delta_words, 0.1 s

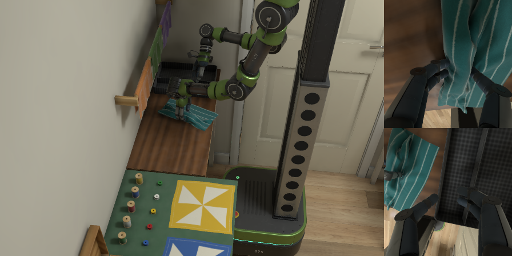R 26 1397 1913, -30 95 -8, -14 4 99, 35, tips 0 -27 145, 12 25 146, -12 25 146. L -44 1483 1697, -3 100 -5, 47 6 88, 35, tips 0 47 145, 12 -5 147, -12 -5 148. Base. Camera 1506, 0 68 74, 100 0 0

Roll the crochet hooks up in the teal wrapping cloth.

R left 1 up 4 near 6 tipaway 2 ccw 6 tipleft 1 open 1t500500500i500500500m500500500 L left 1 down 1 near 11 tipnear 1 cw 4 close 15t500492500i500505498m500506498 B500500500
